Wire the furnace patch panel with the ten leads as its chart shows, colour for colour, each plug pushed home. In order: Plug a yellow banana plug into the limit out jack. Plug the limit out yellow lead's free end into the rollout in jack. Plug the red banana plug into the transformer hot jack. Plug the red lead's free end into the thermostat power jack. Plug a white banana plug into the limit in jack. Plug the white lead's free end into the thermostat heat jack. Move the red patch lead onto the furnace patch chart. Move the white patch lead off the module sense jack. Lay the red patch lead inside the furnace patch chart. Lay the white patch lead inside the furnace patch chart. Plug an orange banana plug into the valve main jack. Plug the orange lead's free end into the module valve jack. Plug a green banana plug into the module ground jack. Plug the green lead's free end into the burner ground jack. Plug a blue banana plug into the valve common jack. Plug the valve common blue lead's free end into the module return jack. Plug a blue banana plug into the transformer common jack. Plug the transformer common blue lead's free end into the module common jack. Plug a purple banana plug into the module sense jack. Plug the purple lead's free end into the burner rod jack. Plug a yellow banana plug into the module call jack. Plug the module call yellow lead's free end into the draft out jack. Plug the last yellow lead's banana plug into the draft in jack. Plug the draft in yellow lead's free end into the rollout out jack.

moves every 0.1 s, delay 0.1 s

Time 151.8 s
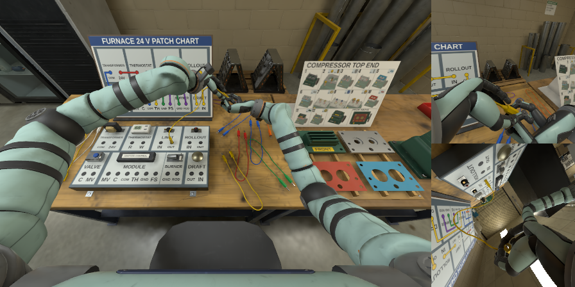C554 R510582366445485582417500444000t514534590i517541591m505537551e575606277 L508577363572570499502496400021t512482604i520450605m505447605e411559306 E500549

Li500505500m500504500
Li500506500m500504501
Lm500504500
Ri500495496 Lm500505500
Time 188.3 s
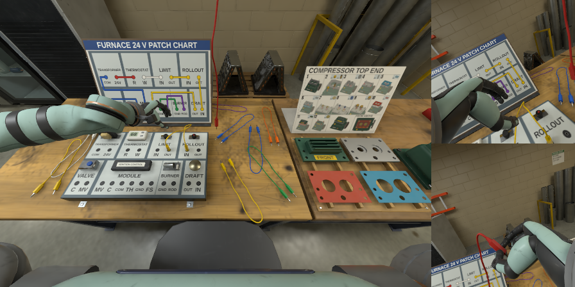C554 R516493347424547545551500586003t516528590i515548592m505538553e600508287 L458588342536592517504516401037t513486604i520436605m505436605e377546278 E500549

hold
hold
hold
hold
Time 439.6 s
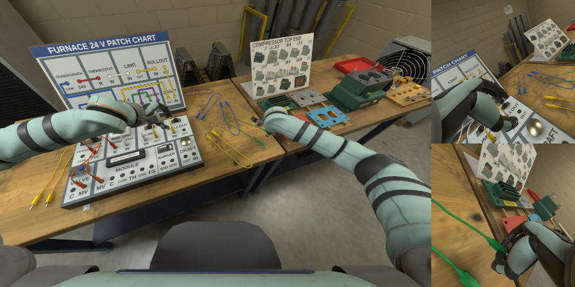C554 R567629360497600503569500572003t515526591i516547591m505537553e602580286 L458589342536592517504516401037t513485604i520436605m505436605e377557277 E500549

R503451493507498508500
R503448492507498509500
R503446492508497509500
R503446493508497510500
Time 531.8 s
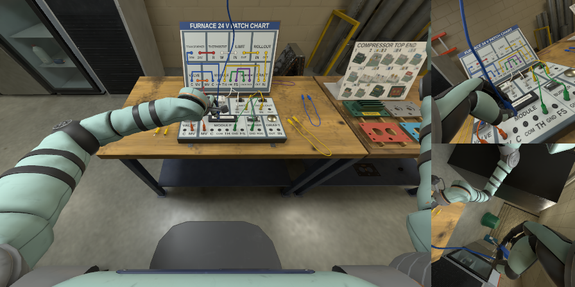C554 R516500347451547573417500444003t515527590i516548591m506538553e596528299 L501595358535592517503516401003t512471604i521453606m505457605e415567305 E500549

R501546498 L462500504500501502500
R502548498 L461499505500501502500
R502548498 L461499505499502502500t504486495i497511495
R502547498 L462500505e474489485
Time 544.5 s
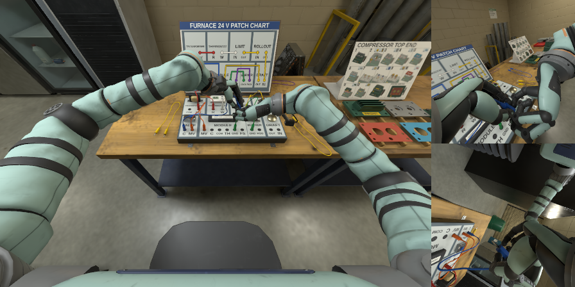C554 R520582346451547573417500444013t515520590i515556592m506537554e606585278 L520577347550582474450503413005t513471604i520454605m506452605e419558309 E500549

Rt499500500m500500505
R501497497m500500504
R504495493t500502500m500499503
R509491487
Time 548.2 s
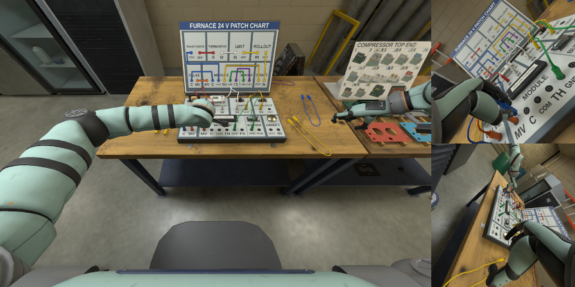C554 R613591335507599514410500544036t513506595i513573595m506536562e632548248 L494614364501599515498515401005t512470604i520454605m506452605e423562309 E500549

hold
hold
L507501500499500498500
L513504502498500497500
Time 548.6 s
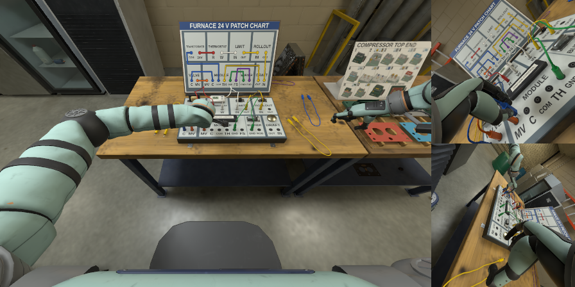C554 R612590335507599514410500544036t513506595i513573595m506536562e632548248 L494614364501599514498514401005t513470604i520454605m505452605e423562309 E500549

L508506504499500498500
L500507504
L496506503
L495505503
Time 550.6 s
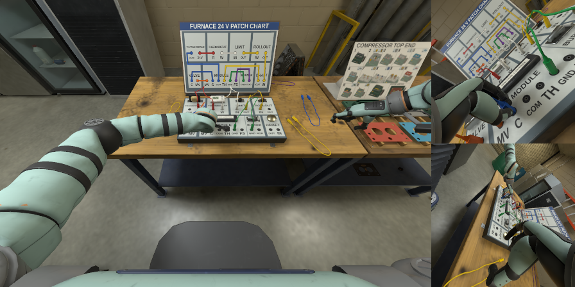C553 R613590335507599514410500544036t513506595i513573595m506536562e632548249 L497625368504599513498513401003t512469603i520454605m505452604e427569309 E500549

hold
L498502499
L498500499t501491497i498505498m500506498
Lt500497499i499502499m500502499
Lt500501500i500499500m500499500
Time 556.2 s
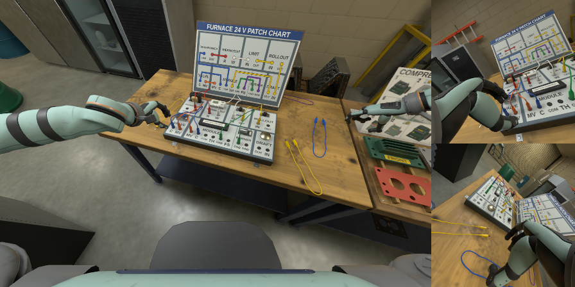C553 R627593335500600499419500559036t513506595i513573595m506536562e628550250 L457589343536592517504516401036t513485604i520436605m506436605e373547280 E500549

B514435548
B513438546
B512441543
B511446539
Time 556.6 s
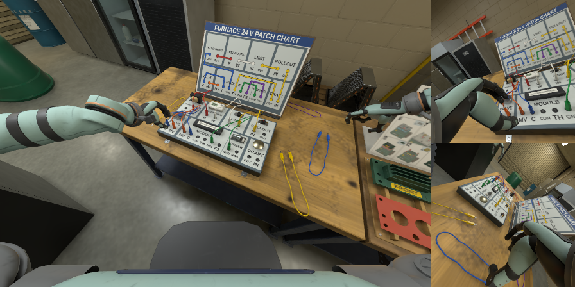C553 R627593335500600499419500559036t513506595i513573595m506536562e628550250 L457589343536592517504516401036t513485604i520436605m506436605e373547280 E500549

B509452535
B508458531
B507465526
B505472521
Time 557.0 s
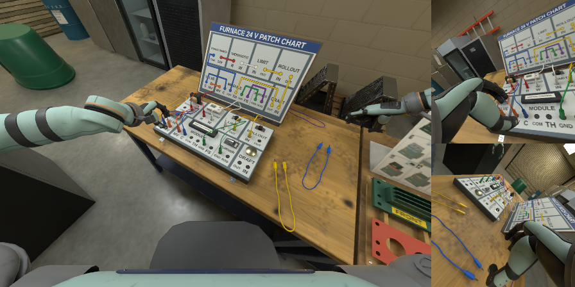C554 R626593335500600499419500559036t513506595i513573595m506536562e628550251 L456589343536592517504516401036t513485604i520436605m506436605e373546279 E500549

B503480515
B502488508
hold
hold
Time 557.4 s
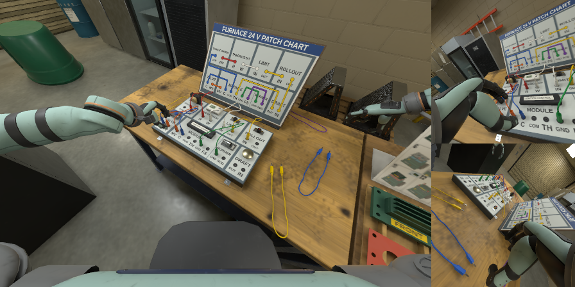C554 R626593335500600499419500559036t513506595i513573595m506536562e630550252 L456589343536592517504516401036t513485604i520436605m506436605e374546277 E500549

R499507498
R503520498500499500500
R507532497
R508541497500499500500
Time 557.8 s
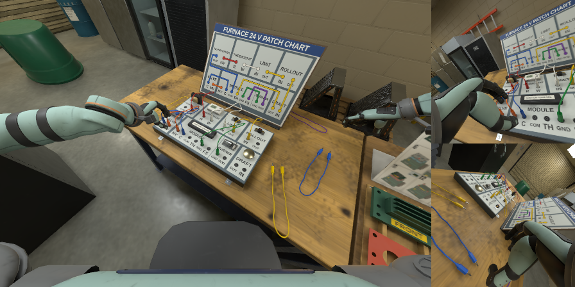C553 R628599335500600499419500558036t513506595i513573595m506536562e632552253 L457589343536592517504516401036t513485604i520436605m506436605e376546278 E500549

R508544497501498499500
R506543496501498499500
R505541496
R505539497500499499500
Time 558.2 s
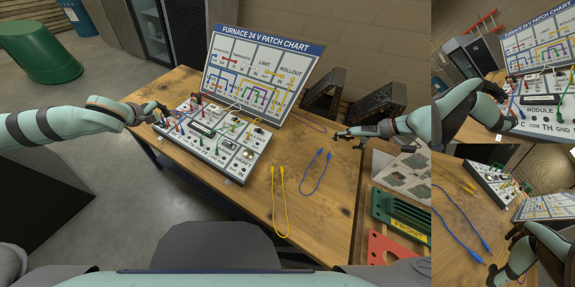C554 R631619333500600500417500556036t513506595i513573595m506536562e629563254 L457589343536592517504516401036t513485604i520436605m506436605e376546278 E500549

R504534497
R503528498500499499500
R501521499
R500516499
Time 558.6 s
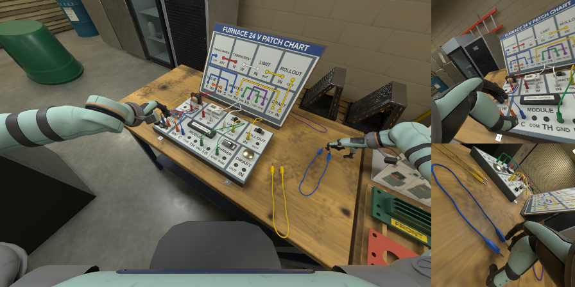C554 R633635333500600500417500555036t513506595i513573595m506536562e625572258 L457589343536592517504516401036t513485604i520436605m506436605e376546278 E500549

R499510499
R499507499t500502498i500497497
R500504499500500500500t500502499i500499500
R499502499t500504500i501496500m500500499
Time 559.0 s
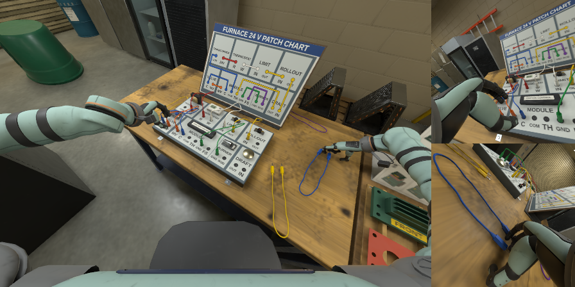C554 R634640333500600500417500555035t513507594i513571594m506536562e623576260 L457589343536592517504516401036t513485604i520436605m506436605e376546278 E500549

R499501499t500503497i500496498m499500500
Rt500503497
R499501499t500503497
Rt500504499i500497499
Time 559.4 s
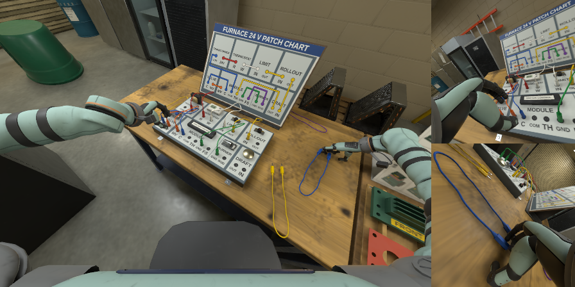C554 R634641333500600500416500555029t513510591i513567592m505536562e623577261 L457589343536592517504516401036t513485604i520436605m506436605e376546278 E500549

R498499499t501505500i501495500
R497499500
R497498501t500504500i500495500
R496498501t500505500i500495500
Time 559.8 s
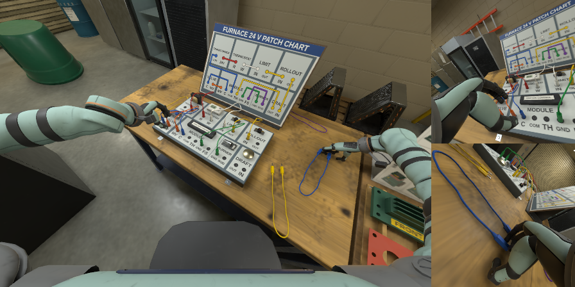C554 R633641333500600500416500555022t514515591i514563591m505536562e622577261 L457589343536592517504516401036t513485604i520436605m506436605e376546278 E500549

R496498501t500507499i500495500
R497498501t500499500i500496500
Rt500499499i500497499m501500500
Rt500501499i501495498m501500498
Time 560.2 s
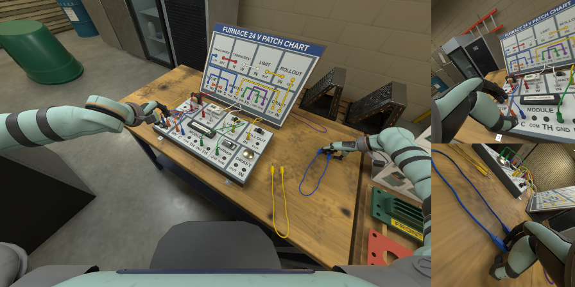C554 R632641334500600500417500555015t514519590i514557591m505536562e622577261 L457589343536592517504516401036t513485604i520436605m506436605e376546278 E500549

Rt500501500i500498500m501500500
Rt501504500i500496501m500500501
Rt501504501i500497502
Rt501504500i501496500
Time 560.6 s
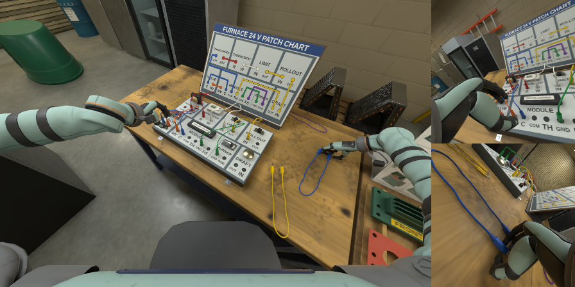C554 R632641334500600500417500555012t514521590i515554591m506536562e622577261 L457589343536592517504516401036t513485604i520436605m506436605e376546278 E500549

Rt501504500i501495500
Rt500504500i500495500
Ri500495500
Rt500499499i500499499
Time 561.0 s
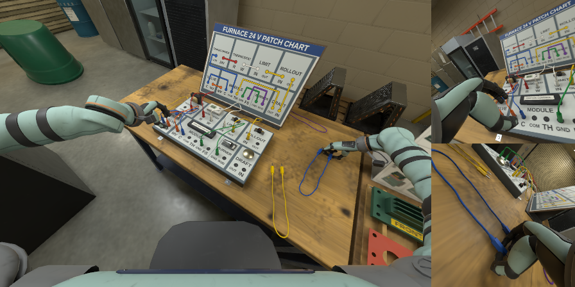C554 R632641334500600500417500555005t515525591i515549592m505536563e622577261 L457589343536592517504516401036t513485604i520436605m506436605e376546278 E500549

Rt500502498i501497498m500500499
Rt500505497i501495496m500500497
Rt501507498
Ri501494497m500500497
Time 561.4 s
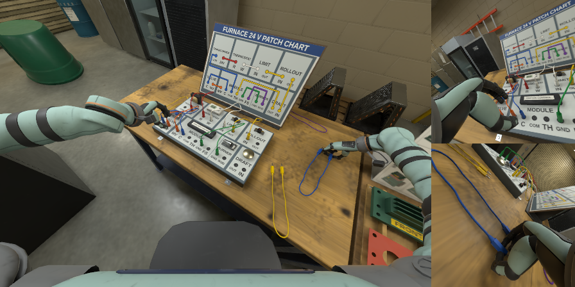C554 R632641334500600500417500555004t514526590i516548591m505536561e622577261 L457589343536592517504516401036t513485604i520436605m506436605e376546278 E500549

Rt501506498i501494498m500500497
hold
Rt501507497i501495499m500500497
Rt501508497
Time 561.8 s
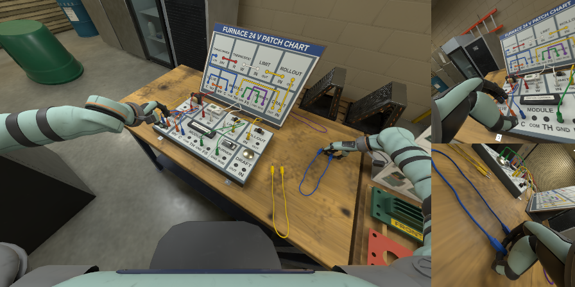C554 R632641334500600500416500555003t515526590i516546590m505536558e622577261 L457589343536592517504516401036t513485604i520436605m506436605e376546278 E500549

hold
Ri501494498m500500498
R500498499
hold
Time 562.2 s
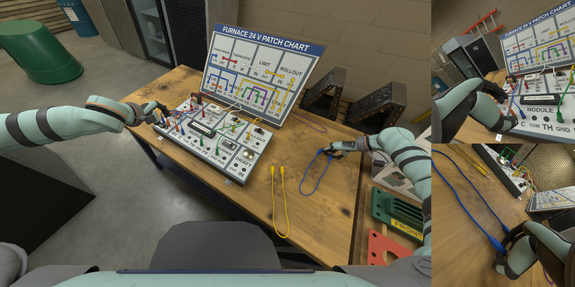C554 R632641334500600500417500555003t515526591i516547591m506536555e622577261 L457589343536592517504516401036t513485604i520436605m506436605e376546278 E500549

Rm500501498
hold
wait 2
R499496499
R499493499
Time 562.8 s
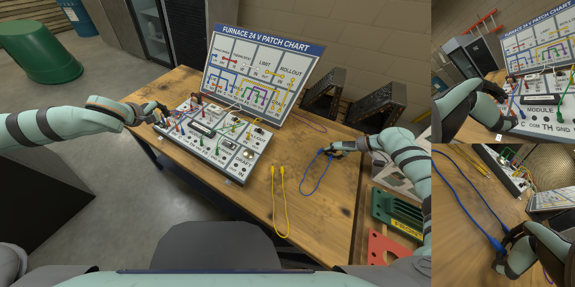C554 R632641334500600500416500555003t515526591i516547592m506537553e622577261 L457589343536592517504516401036t513485604i520436605m506436605e376546278 E500549

R499490499
R498485499
R497481499499502500500e507488497
R494475500496504500500
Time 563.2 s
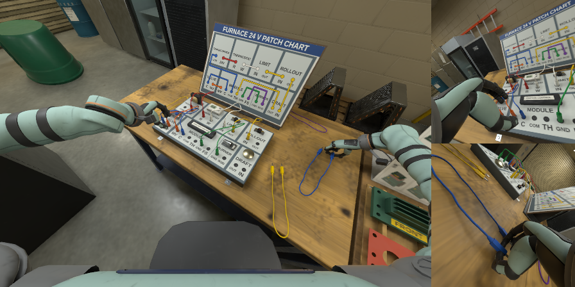C554 R631637334500600500416500555003t515526591i516547592m506537553e623575260 L457589343536592517504516401036t513485604i520436605m506436605e376546278 E500549

R489470500494506501500
R485466501492508501500
R482464501490510501500
R480462501488512502500
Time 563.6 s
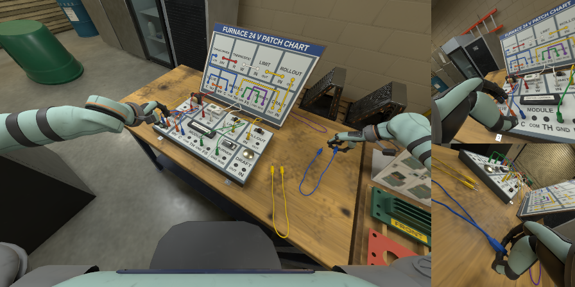C554 R627625334500600491422505562003t515526591i516547592m506537553e627567258 L457589343536592517504516401036t513485604i520436605m506436605e376546278 E500549

R479462501487513502500
R478461502488513502500
R478460502488513503500
R478460501489513506500
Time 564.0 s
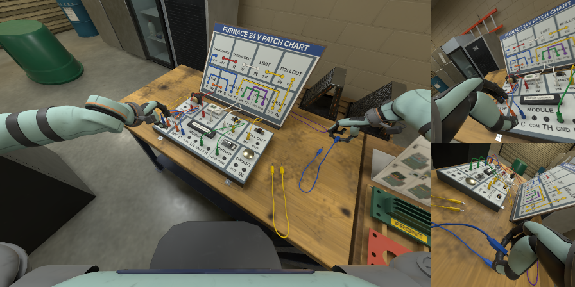C554 R618609335494596473435517574003t515526591i516547592m506537553e629556259 L457589343536592517504516401036t513485604i520436605m506436605e376546278 E500549

R478460500491513507500
R478459500492514508500
R477458501492514509500
R478458500493514510500
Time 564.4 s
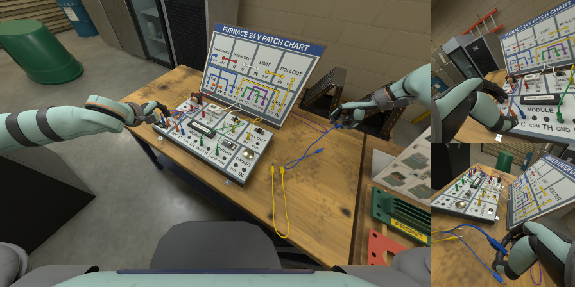C554 R608591336478590462450523583003t515526591i516547592m506537553e629548261 L457589343536592517504516401036t513485604i520436605m506436605e376546278 E500549

R478460500494514510500
R479461500496514510500
R480462499499515510500
R481463498500515510500
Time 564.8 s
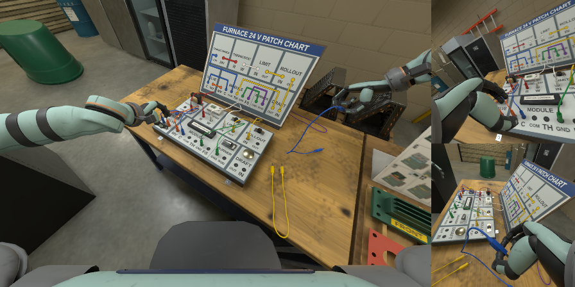C554 R598573336457582462465524591003t515526591i516547592m506537553e629541260 L457589343536592517504516401036t513485604i520436605m506436605e376546278 E500549

R481463498501515510500
R481464498502516510500
R481465498503516510500
R481466498504515510500
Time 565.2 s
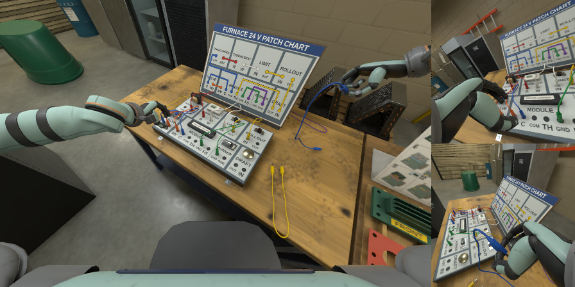C554 R588557337438575476485519597003t515526591i516547592m506537553e630534253 L457589343536592517504516401036t513485604i520436605m506436605e376546278 E500549

R481466498504515510500
R482468497505515509500
R483469497506516507500
R483470497506516507500
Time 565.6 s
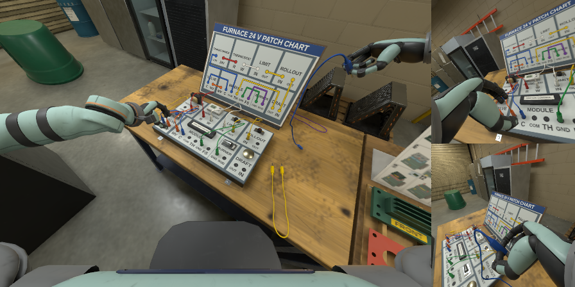C554 R580543337425566497506512599003t515526591i516547592m506537553e630526245 L457589343536592517504516401036t513485604i520436605m506436605e376546278 E500549

R483470497506516507500
R483470497506516506500t502508496
R482471498506515506500
R480472498506514506500
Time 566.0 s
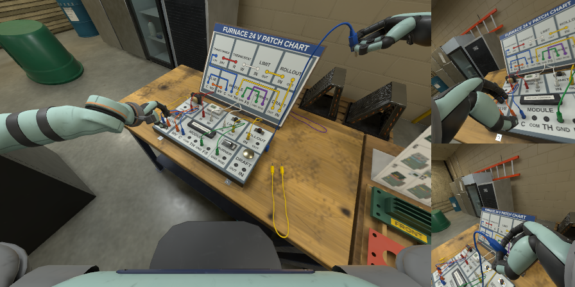C553 R572530338422558522530505595003t515526591i516547592m506537553e629520239 L457589343536592517504516401036t513485604i520436605m506436605e376547278 E500549

R477472499505513506500
R472473501504510505500e501516534
R466474504503507504500e494515550
R460475506502504502500
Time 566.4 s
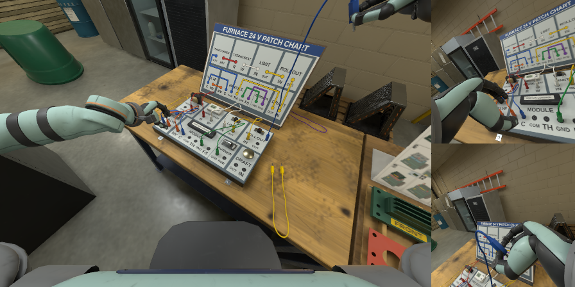C553 R562518339423550541548501588003t515527590i516547592m506537553e629523247 L457589343536592517504516401036t513485604i520436605m506436605e376547278 E500549

R455475507501502501500
R453475507
R452476506
R452476505
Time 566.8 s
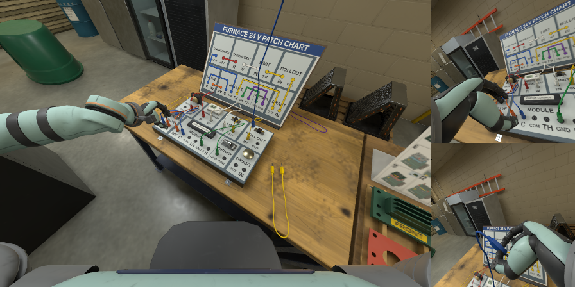C554 R543507342424548545551500586003t515527590i516547592m506537553e621524272 L457589343536592517504516401036t513485604i520436605m506436605e376546278 E500549

R454477505
R459479506
R465482505
R476487503
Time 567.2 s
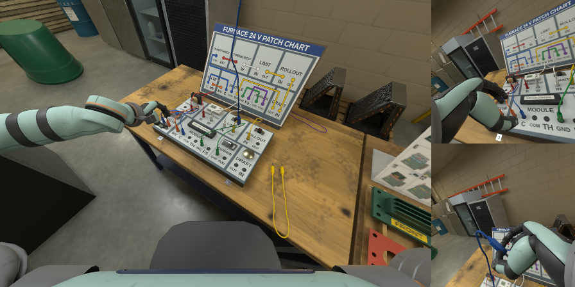C554 R523497346424548545551500586003t515527590i516547592m506537553e605516288 L457589343536592517504516401036t513485604i520436605m506436605e376546278 E500549

R487492501
R495495499
hold
hold
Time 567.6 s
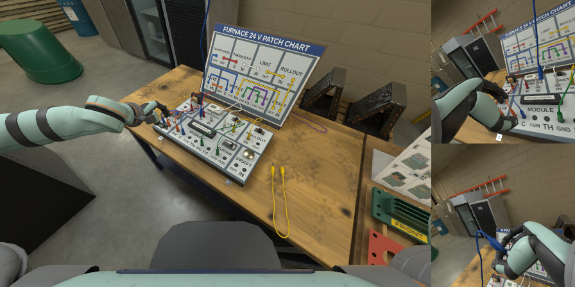C554 R515494348424548545551500586003t515527590i516547592m506537553e598513292 L457589343536592517504516401036t513485604i520436605m506436605e376546278 E500549

hold
R501499499
hold
R502499498
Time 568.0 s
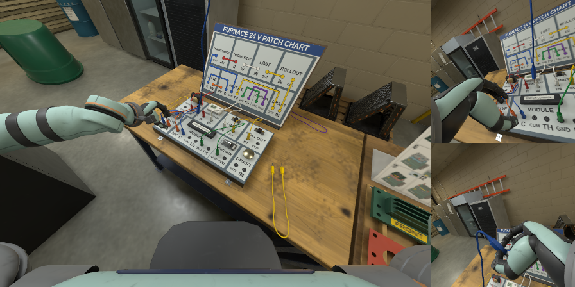C554 R515494348424547545551500586003t515527590i516547592m506537553e597513292 L457589343536592517504516401036t513485604i520436605m506436605e376546278 E500549

hold
R502499499
hold
hold
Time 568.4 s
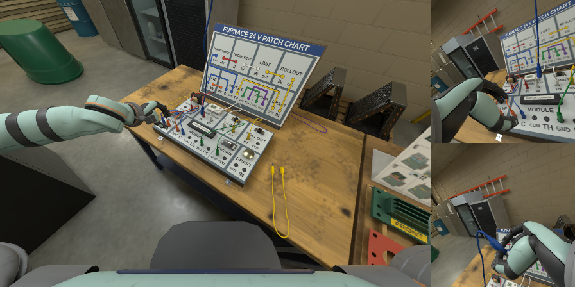C554 R516494348424547545551500586003t515527590i516547592m506537553e598513292 L457589343536592517504516401036t513485604i520436605m506436605e376546278 E500549

hold
hold
hold
hold
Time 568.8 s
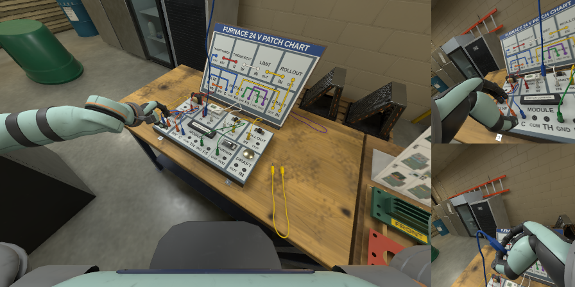C554 R516494348424547545551500586003t515527590i516547592m506537553e598513292 L457589343536592517504516401036t513485604i520436605m506436605e376546278 E500549

hold
hold
hold
hold
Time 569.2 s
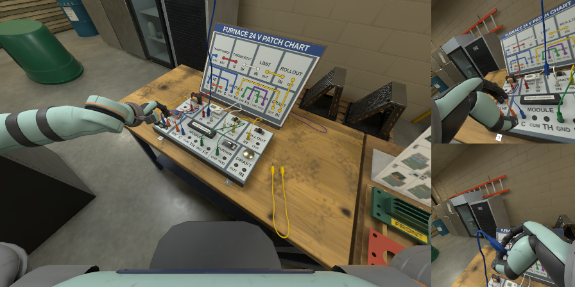C554 R516494348424547545551500586003t515527590i516547592m506537553e598513292 L457589343536592517504516401036t513485604i520436605m506436605e376546278 E500549

hold
hold
hold
hold
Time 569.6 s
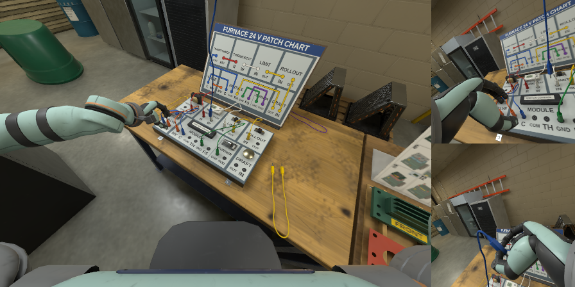C554 R516494348424547545551500586003t515527590i516547592m506537553e598513292 L457589343536592517504516401036t513485604i520436605m506436605e376546278 E500549

hold
hold
hold
hold
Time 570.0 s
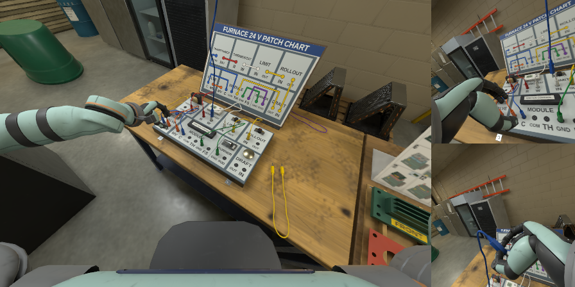C554 R516494348424547545551500586003t515527590i516547592m506537553e598513292 L457589343536592517504516401036t513485604i520436605m506436605e376546278 E500549

hold
hold
hold
hold
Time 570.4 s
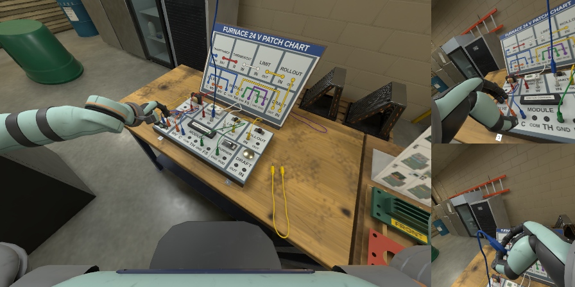C554 R516494348424547545551500586003t515527590i516547592m506537553e598513292 L457589343536592517504516401036t513485604i520436605m506436605e376546278 E500549

hold
hold
hold
hold
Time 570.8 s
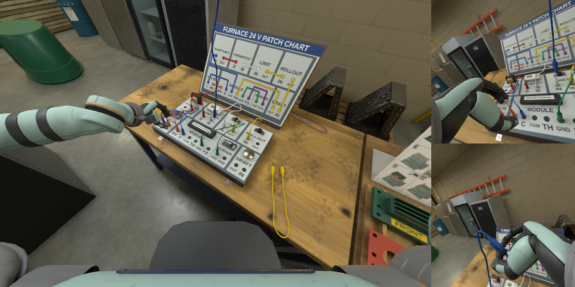C554 R516494348424547545551500586003t515527590i516547592m506537553e598513292 L457589343536592517504516401036t513485604i520436605m506436605e376546278 E500549

hold
hold
hold
hold
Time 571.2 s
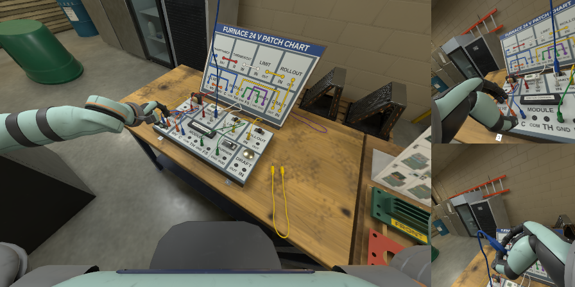C554 R516494348424547545551500586003t515527590i516547592m506537553e598513292 L457589343536592517504516401036t513485604i520436605m506436605e376546278 E500549

hold
hold
Rt502507497i501493496
hold
